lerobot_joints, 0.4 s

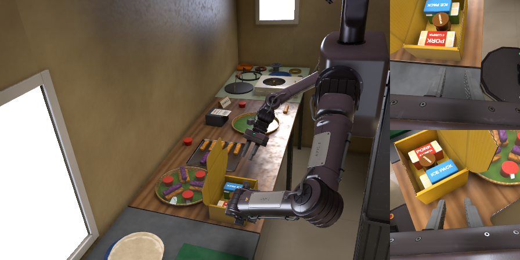R joints 11 56 -43 93 -38 2 28, 440 -183 943, 29 63 -72, 91 -42 1, 32. L joints 0 63 -41 101 -36 3 6, 360 195 931, 20 -63 -75, -98 -8 -20, 32. Torso joints 945. Base. Camera 60 1154 1853, 38 -79 -48, -92 -38 -9
{"right_j1.pos": 11.1, "right_j2.pos": 55.7, "right_j3.pos": -43.1, "right_j4.pos": 93.4, "right_j5.pos": -38.2, "right_j6.pos": 2.2, "right_j7.pos": 28.2, "right_grip.pos": 29, "left_j1.pos": 0.4, "left_j2.pos": 62.9, "left_j3.pos": -41.5, "left_j4.pos": 101.3, "left_j5.pos": -36.0, "left_j6.pos": 3.2, "left_j7.pos": 5.5, "left_grip.pos": 29, "t1.pos": 944.7, "forward.pos": 0.0, "left.pos": 0.0, "turn_left.pos": 0.0}

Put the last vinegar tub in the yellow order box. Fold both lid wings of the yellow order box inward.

{"right_j1.pos": 34.2, "right_j2.pos": 47.9, "right_j3.pos": -50.1, "right_j4.pos": 74.2, "right_j5.pos": -60.8, "right_j6.pos": 13.1, "right_j7.pos": 14.5, "right_grip.pos": 29, "left_j1.pos": 22.7, "left_j2.pos": 54.4, "left_j3.pos": -43.6, "left_j4.pos": 82.1, "left_j5.pos": -58.9, "left_j6.pos": 13.3, "left_j7.pos": 4.6, "left_grip.pos": 29, "t1.pos": 944.7, "forward.pos": 0.0, "left.pos": -0.1, "turn_left.pos": 0.0}
